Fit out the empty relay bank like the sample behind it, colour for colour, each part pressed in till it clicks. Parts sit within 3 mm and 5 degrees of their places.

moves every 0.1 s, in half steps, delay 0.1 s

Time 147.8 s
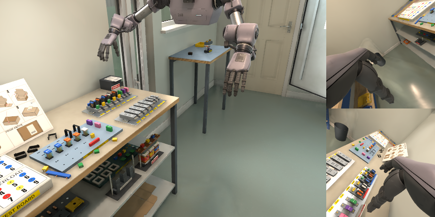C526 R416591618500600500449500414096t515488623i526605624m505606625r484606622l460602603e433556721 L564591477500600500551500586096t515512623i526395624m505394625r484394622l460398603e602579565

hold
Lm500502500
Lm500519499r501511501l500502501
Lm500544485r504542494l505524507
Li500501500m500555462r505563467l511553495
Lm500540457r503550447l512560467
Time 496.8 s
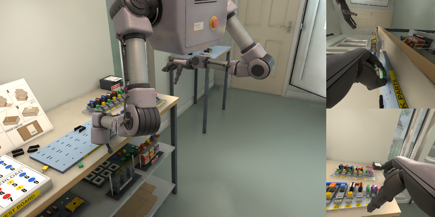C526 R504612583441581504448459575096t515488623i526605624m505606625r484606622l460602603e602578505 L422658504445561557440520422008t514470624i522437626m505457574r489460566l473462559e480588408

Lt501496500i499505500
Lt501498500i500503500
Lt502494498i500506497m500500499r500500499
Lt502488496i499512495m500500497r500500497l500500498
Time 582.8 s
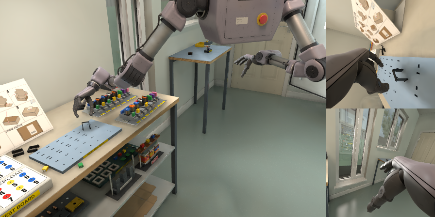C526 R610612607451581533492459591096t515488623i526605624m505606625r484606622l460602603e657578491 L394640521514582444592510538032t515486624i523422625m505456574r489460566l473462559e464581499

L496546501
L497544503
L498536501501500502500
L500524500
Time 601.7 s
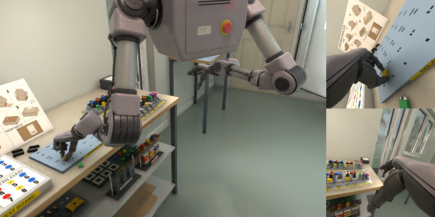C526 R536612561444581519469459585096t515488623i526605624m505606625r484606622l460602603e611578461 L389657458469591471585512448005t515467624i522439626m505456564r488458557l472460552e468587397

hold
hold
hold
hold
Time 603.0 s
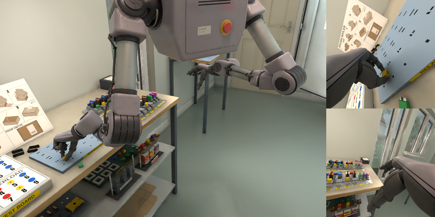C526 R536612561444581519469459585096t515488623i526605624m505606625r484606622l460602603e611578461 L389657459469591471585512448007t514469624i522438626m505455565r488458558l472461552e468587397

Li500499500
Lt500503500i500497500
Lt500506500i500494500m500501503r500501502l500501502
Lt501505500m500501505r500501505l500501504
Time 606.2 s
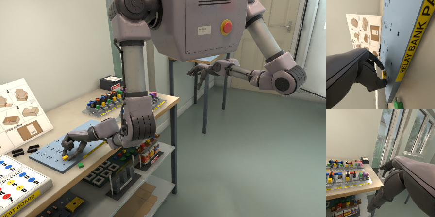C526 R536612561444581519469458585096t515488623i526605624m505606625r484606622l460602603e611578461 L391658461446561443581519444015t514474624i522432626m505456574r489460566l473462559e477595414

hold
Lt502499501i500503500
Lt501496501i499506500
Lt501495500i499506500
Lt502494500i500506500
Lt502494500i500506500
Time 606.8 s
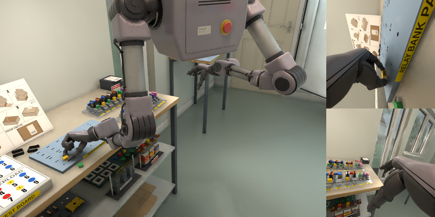C526 R536612561444581519469459585096t515488623i526605624m505606625r484606622l460602603e611578461 L391658461446561443581519444009t513471625i522438626m505456574r489460566l473462559e477595414

Lt501495500i499507500
Lt501497499i499505498
Lt502490497i499510496m500500498r500500498l500500499
Lt503484495i499516493m500500497r500500497l500500497
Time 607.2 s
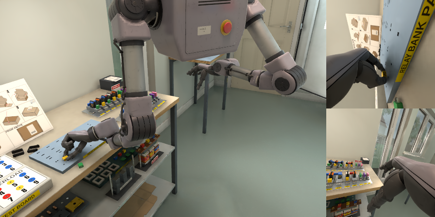C526 R536612561444581519469458585096t515488623i526605624m505606625r484606622l460602603e611578461 L390658461445561443581520444006t514469625i522440626m505456574r489460566l473462559e477595414

Lm500500497r500500497
Lt503484494i499517493m500500497r500500497l500500497
Lt503486495i499515494m500500497r500500497l500500498
Lt503485495i499517493m500500497r500500497l500500498
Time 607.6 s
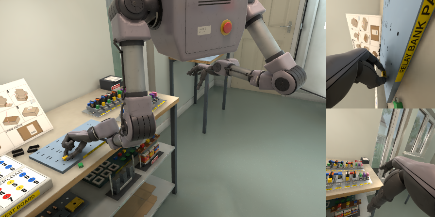C526 R536612561444581519469458585096t515488623i526605624m505606625r484606622l460602603e611578461 L390658461445561443581520444003t513467624i521441626m505456570r489460562l473462556e477595414

Lt504484495m500500497r500500497l500500498
Lt504486496i499515494m500500497r500499497l500499498
Lt504485495i499516493m500500497l500499498
L502498499t504484495i499517493m500500497r500499498l500499498
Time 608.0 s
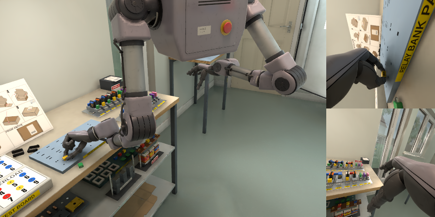C526 R536612561444581519469458585096t515488623i526605624m505606625r484606622l460602603e611578461 L390658461445561443581520444004t513467624i521441626m505456566r488459558l473462553e477595414

L500486500t504486496i499515494r500499498
L500472503502502496500t503491498i499509497m500499498l500499499
L503462516505512481500t503493498i499508497r500499499
L508462528507522465500m500499500r500499500
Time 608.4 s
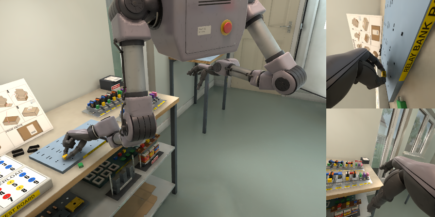C526 R536612561444581519469458585096t515488623i526605624m505606625r484606622l460602603e611578461 L391654461447563444580518443005t513468624i521441626m505456563r488458556l472461552e477594411

L510470536508528457500t503491498l500499500
L508478540508530454500t503489497i499510496
L508486540508530454500t503487497i499512496
L509490542508530454500t503486496i499514495m500500499l500500499
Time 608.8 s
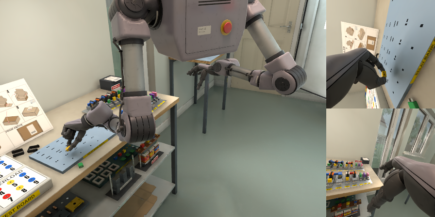C526 R536612561444581519469459585096t515488623i526605624m505606625r484606622l460602603e611578461 L393649468457579456572500431005t514468624i521441625m505455563r488457556l472460551e476593408

L511492541507530452500t503484495i499515494
L509494542509530451500t503483494i499517493
L508494540510532450500
L508496540509530451500
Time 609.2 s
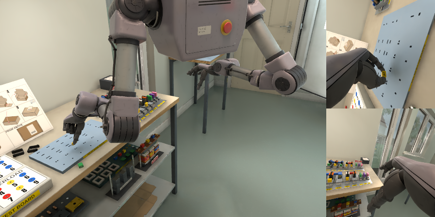C526 R536612561444581519469458585096t515488623i526605624m505606625r484606622l460602603e611578461 L396648478481593470549482415004t513467624i521441626m505455562r488457556l472460551e458590405

L509498542507530450500
L508500543509530448500
L506502542510530447500
L505504543509532445500
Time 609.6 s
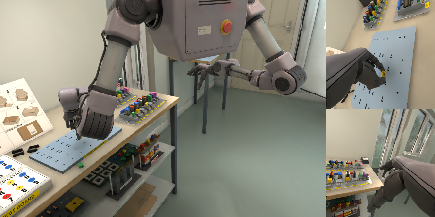C526 R536612561444581519469458585096t515488623i526605624m505606625r484606622l460602603e611578461 L399648487509597476520475405004t512467624i521441626m505455562r488457556l472460550e439586409

L506506547509532445500
L507508549509532445500
L507514549509532445500
L507516546509530448500
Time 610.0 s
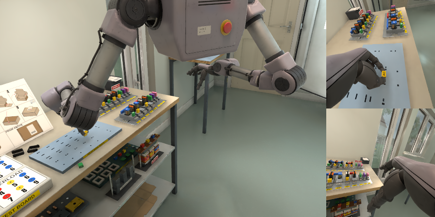C526 R536612561444581519469458585096t515488623i526605624m505606625r484606622l460602603e611578461 L402649497540589476488480403004t512467624i521441626m505455562r488457556l472460550e428587429

L507520536506522464500
L507524520503514479500t506484495
L505520506
L500510500
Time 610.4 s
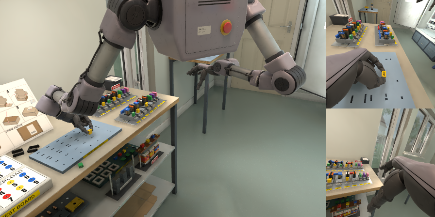C526 R536612561444581519469458585096t515488623i526605624m505606625r484606622l460602603e611578461 L403652503555579473471489405004t513467624i521441626m505455562r488457556l472460550e425587444

Lt504489497i499513495
L499502498500500500500t503493498i499508497
L500500500m500500501
L500500500l500500501
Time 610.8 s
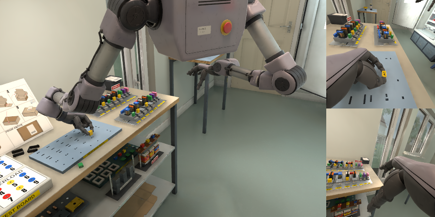C526 R536612561444581519469458585096t515488623i526605624m505606625r484606622l460602603e611578461 L403654503556578473470489405005t514468624i521441626m505455562r488457556l472460550e425587446

hold
hold
L503504500503500500500
L506506498505500503500
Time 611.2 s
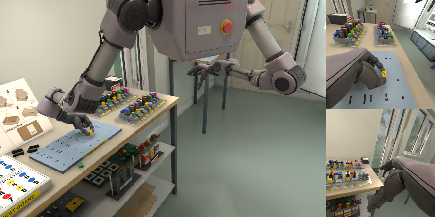C526 R536612561444581519469459585096t515488623i526605624m505606625r484606622l460602603e611578461 L404654503556579473470489405005t515468624i522441625m505455563r488457556l472460551e426587446

L506506498505502503500
L504504499504502502500
L503502500
L503502500503500500500
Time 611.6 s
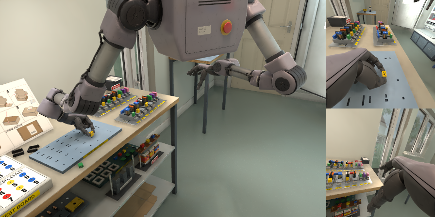C526 R536612561444581519469458585096t515488623i526605624m505606625r484606622l460602603e611578461 L405655503554580475469492405005t515468624i522441625m505455563r488457556l472460551e426587444

L502504499
L500508500
L500508500
L500508500
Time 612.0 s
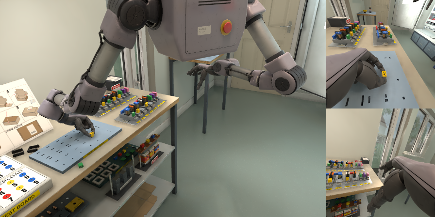C526 R536612561444581519469458585096t515488623i526605624m505606625r484606622l460602603e611578461 L405656503554581476469493405006t515468624i521441625m505455563r488457556l472460551e427588445

hold
Lt501492498
hold
hold
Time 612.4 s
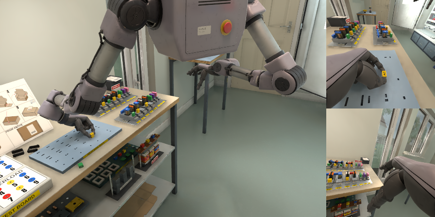C526 R536612561444581519469459585096t515488623i526605624m505606625r484606622l460602603e611578461 L405657503554581476469493405005t514468624i521441625m505455563r488457556l472460551e427588445

Lt501496499i500504499
Lt501500500i500499500
Lt500501500
hold
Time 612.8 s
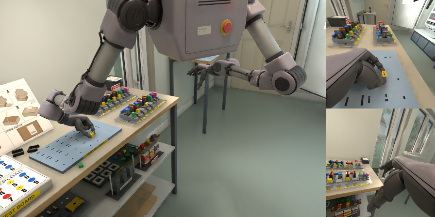C526 R536612561444581519469459585096t515488623i526605624m505606625r484606622l460602603e611578461 L405657503554581476469493405007t514470624i522439626m505455563r488457556l472460551e427588445

Lt500501500i500499500
Lt500501500
Lt501505500i501495500
Lt501507500i501492500m500501505r500502505l500502504
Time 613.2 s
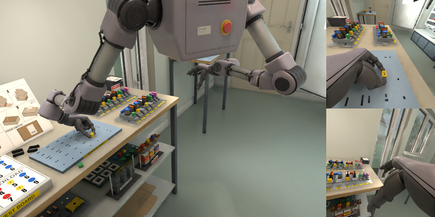C526 R536612561444581519469459585096t515488623i526605624m505606625r484606622l460602603e611578461 L405657503554581476469493405010t514472624i522438626m505455563r488457556l472460551e427588445

Lt501505500m500500506r500501505l500501504
Lm500500506r500501505l500501505
Lm500500506r500501505l500501504
Lm500501505r500501505l500501504
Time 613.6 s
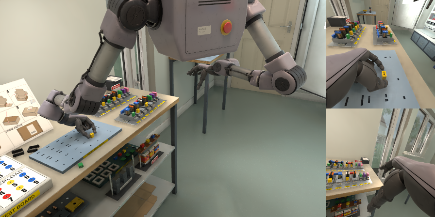C526 R536612561444581519469459585096t515488623i526605624m505606625r484606622l460602603e611578461 L405657503554581476469493405018t515476624i522431626m505456571r489459562l473462557e427588445

hold
hold
L502498499503500510500
L504496499513500525500
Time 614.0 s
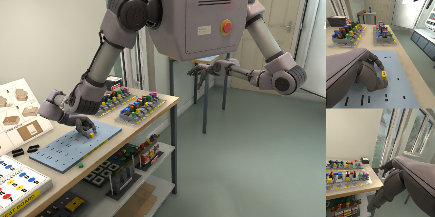C526 R536612561444581519469458585096t515488623i526605624m505606625r484606622l460602603e611578461 L405657503552582477469493405018t515477624i522431626m505456574r489460566l473462560e427588443

L509496495521498540500
L513496494527498548500
L513496494530500551500
L512498495531500555500
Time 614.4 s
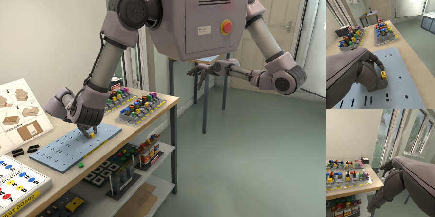C526 R536612561444581519469459585096t515488623i526605624m505606625r484606622l460602603e611578461 L405656503523597493471500404018t515477624i522431626m505456574r489460566l473462560e436590424

L512498495531498555500
L515500496531498555500
L513500494529500554500
L513502494531500555500
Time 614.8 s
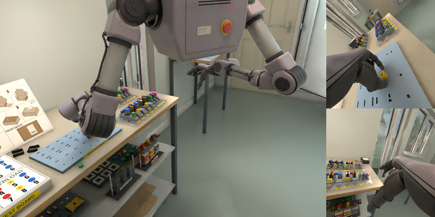C526 R536612561444581519469459585096t515488623i526605624m505606625r484606622l460602603e611578461 L406656503488599512471508405018t515477624i522431626m505456574r489460566l473462560e446590412

L510502494528498549500
L509504495524498545500
L506504498517500533500
L503502500510500518500
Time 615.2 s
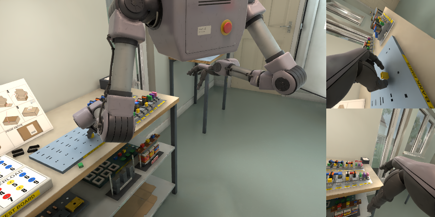C526 R536612561444581519469459585096t515488623i526605624m505606625r484606622l460602603e611578461 L407656502456585529467515407018t515477624i522431626m505456574r489460566l473462560e461591405

L498500501504500507500
hold
hold
hold
Lm500505501
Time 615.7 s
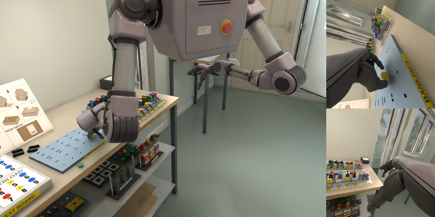C526 R536612561444581519469459585096t515488623i526605624m505606625r484606622l460602603e611578461 L407656502452582531466515407018t515477624i522431626m505456574r489460566l473462560e465591404

Lm500501505
Lm500500506
Lm500499507
Lm500501505
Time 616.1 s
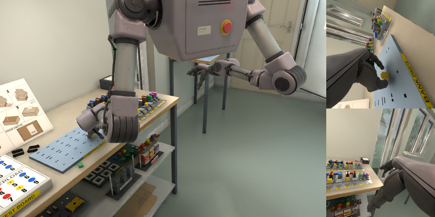C526 R536612561444581519469459585096t515488623i526605624m505606625r484606622l460602603e611578461 L407656502452582531466515407017t515477624i522431626m505458581r489460566l473462560e465591404

Lm500502504
Lm500502504
Lm500501505
Lm500501505
Lm500501505
Lm500501505
Lm500500505
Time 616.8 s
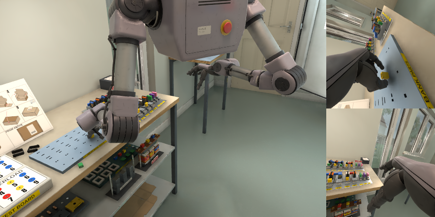C526 R536612561444581519469459585096t515488623i526605624m505606625r484606622l460602603e611578461 L407656502452582531466515407016t515477624i522431626m505462593r489460566l473462560e465591404

Lt501493500i499507499m500500505
Li499509500m500500505
Li499509500m500500505
Li499509499m500500505
Lt500498500i499512497m500499505
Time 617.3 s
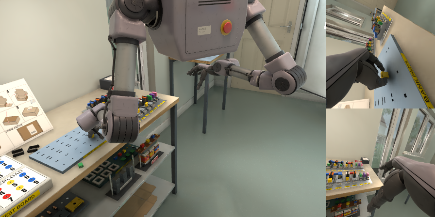C526 R536612561444581519469459585096t515488623i526605624m505606625r484606622l460602603e611578461 L407656502452582531466515407005t516471624i522440626m505461599r489460566l473462560e465591404

Lt500497500i499513496m500499505
Lt501495500i499514495m500499505
Lt502492499i499515493m500499505
Lt502487497i499515493m500498505
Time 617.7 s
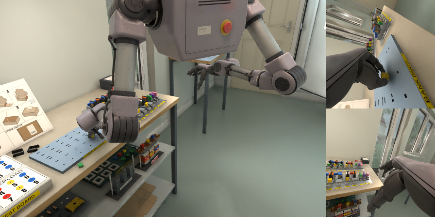C526 R536612561444581519469458585096t515488623i526605624m505606625r484606622l460602603e611578461 L407656502452582531466515407006t515474626i521446624m505460606r489460566l473462560e465591404

Lt503483496i499515493m500498505
Lt504479493m500498505
hold
hold
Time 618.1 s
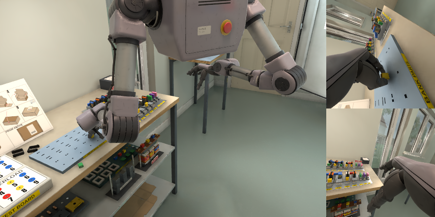C526 R536612561444581519469458585096t515488623i526605624m505606625r484606622l460602603e611578461 L407656502452582531466515407006t515473625i521446624m505458613r489460566l473462560e465591404

L500488500
L500472500
L498450504500498500500
L494434515500494500500
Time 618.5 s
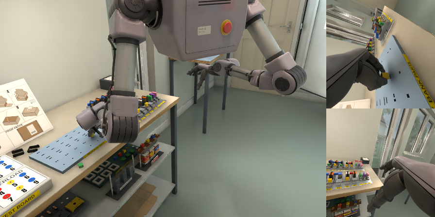C526 R536612561444581519469459585096t515488623i526605624m505606625r484606622l460602603e611578461 L407653502452582531466515407006t516472624i521446625m505457614r489460566l473462560e465590403

L485422541501486502500
L476424567503478500500
L465440592502470499500
L462468595500468500500
